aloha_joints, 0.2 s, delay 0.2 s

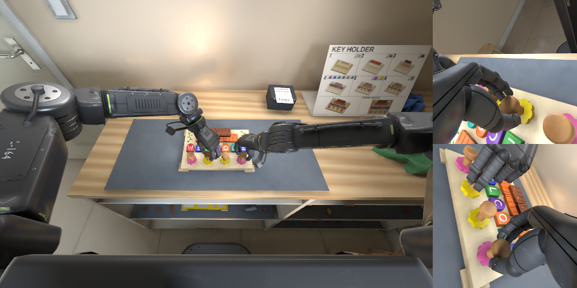R joints 91 49 -117 124 44 -42 55, 443 -99 67, -1 -2 -100, 75 67 -2, 27, tips 13 20 105, 20 59 106, 6 59 106, -8 35 47, -18 35 43. L joints 89 27 -111 89 128 -58 -82, 444 30 68, 0 1 -100, 59 81 1, 26, tips 13 -19 105, 20 -57 105, 6 -59 105, -9 -35 48, -18 -35 43. Torso joints 731. Base. Head 0 54. Camera 128 -1 572, 59 0 -81, 0 -100 0
[1.546, 0.470, -1.933, 1.549, 2.236, -1.008, -1.433, 0.33, 0.013, -0.019, 0.105, 0.020, -0.057, 0.105, 0.006, -0.059, 0.105, -0.009, -0.035, 0.048, -0.018, -0.035, 0.043, 1.591, 0.851, -2.044, 2.159, 0.760, -0.735, 0.955, 0.33, 0.013, 0.020, 0.105, 0.020, 0.059, 0.106, 0.006, 0.059, 0.106, -0.008, 0.035, 0.047, -0.018, 0.035, 0.043, 0.731, 0.000, 0.000, 0.000, 0.001, 0.941]

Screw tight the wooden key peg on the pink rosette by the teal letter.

[1.715, 0.560, -2.157, 1.812, 2.074, -0.496, -0.766, 0.36, 0.013, -0.018, 0.105, 0.020, -0.060, 0.105, 0.006, -0.060, 0.105, -0.008, -0.034, 0.052, -0.018, -0.034, 0.046, 1.729, 0.815, -2.180, 1.989, 1.605, -0.439, -0.213, 0.38, 0.013, 0.018, 0.105, 0.020, 0.060, 0.106, 0.006, 0.061, 0.106, -0.008, 0.035, 0.048, -0.018, 0.035, 0.044, 0.728, 0.000, 0.000, 0.000, 0.002, 0.941]
